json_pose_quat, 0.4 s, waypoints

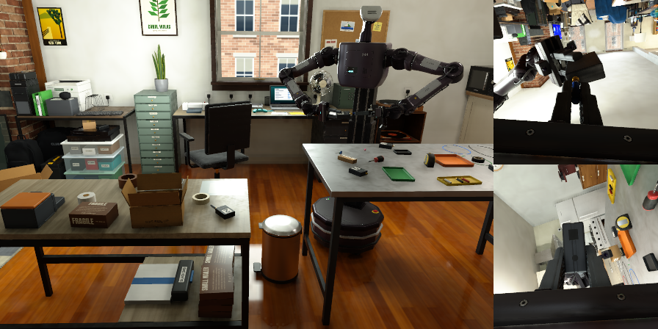R 428 10 306, 12 99 -4, -22 -1 -98, 24. L 379 98 315, 46 -89 -8, 88 43 20, 9. Base. Camera 2336 673 710, -78 -53 -34, -57 82 1
{"right": {"position": [0.428, 0.010, 0.306], "rotation": [0.693, -0.710, 0.122, 0.034], "gripper": 0.024}, "left": {"position": [0.379, 0.098, 0.315], "rotation": [0.611, 0.446, 0.585, -0.291], "gripper": 0.009}, "base": [0.000, 0.000, 0.000]}

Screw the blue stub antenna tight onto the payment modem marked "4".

{"right": {"rotation": [0.693, -0.710, 0.125, 0.031], "gripper": 0.000}, "left": {"position": [0.379, 0.098, 0.316], "rotation": [0.677, 0.666, 0.312, 0.026], "gripper": 0.000}}
